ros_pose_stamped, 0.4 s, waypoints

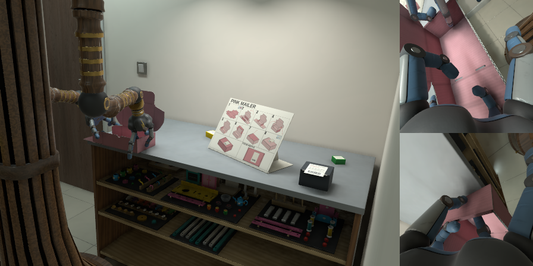R 543 -99 855, 28 1 -96, -11 99 -2, 4, tips 0 -9 179, 140 0 160, 1 14 181, -32 -1 124. L 540 134 868, 2 -79 -62, -98 -13 13, 195, tips 0 117 177, 34 0 132, 1 -139 162, -33 0 132. Base. Camera -818 -1174 1447, 84 46 -29, 49 -87 4
right_pose: {position: {x: 0.5435, y: -0.0992, z: 0.8549}, orientation: {x: -0.054, y: 0.988, z: -0.005, w: 0.143}}
right_gripper: {position: 0.0038}
right_thumb: {thumb_x: 0.0000, thumb_y: -0.0091, thumb_z: 0.1790}
right_index: {index_x: 0.1403, index_y: 0.0001, index_z: 0.1605}
right_middle: {middle_x: 0.0015, middle_y: 0.0143, middle_z: 0.1810}
right_ring: {ring_x: -0.0322, ring_y: -0.0006, ring_z: 0.1241}
left_pose: {position: {x: 0.5399, y: 0.1341, z: 0.8682}, orientation: {x: 0.696, y: -0.569, z: 0.288, w: 0.331}}
left_gripper: {position: 0.1954}
left_thumb: {thumb_x: 0.0000, thumb_y: 0.1173, thumb_z: 0.1767}
left_index: {index_x: 0.0340, index_y: 0.0002, index_z: 0.1322}
left_middle: {middle_x: 0.0012, middle_y: -0.1386, middle_z: 0.1618}
left_ring: {ring_x: -0.0325, ring_y: 0.0000, ring_z: 0.1316}
base: {forward: 0.0000, left: 0.0000, turn_left: 0.000}

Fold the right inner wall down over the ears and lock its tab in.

right_pose: {position: {x: 0.5414, y: -0.0967, z: 0.8349}, orientation: {x: -0.057, y: 0.992, z: -0.004, w: 0.113}}
right_gripper: {position: 0.0109}
right_thumb: {thumb_x: 0.0000, thumb_y: -0.0157, thumb_z: 0.1787}
right_middle: {middle_x: 0.0015, middle_y: 0.0196, middle_z: 0.1821}
right_ring: {ring_x: -0.0344, ring_y: -0.0003, ring_z: 0.1242}
left_pose: {position: {x: 0.5391, y: 0.1314, z: 0.8642}, orientation: {x: 0.692, y: -0.560, z: 0.297, w: 0.345}}
left_thumb: {thumb_x: 0.0000, thumb_y: 0.1176, thumb_z: 0.1771}
left_index: {index_x: 0.0334, index_y: 0.0004, index_z: 0.1334}
left_middle: {middle_x: 0.0012, middle_y: -0.1383, middle_z: 0.1623}
left_ring: {ring_x: -0.0324, ring_y: 0.0007, ring_z: 0.1319}
base: {forward: 0.0003, left: 0.0003, turn_left: 0.001}
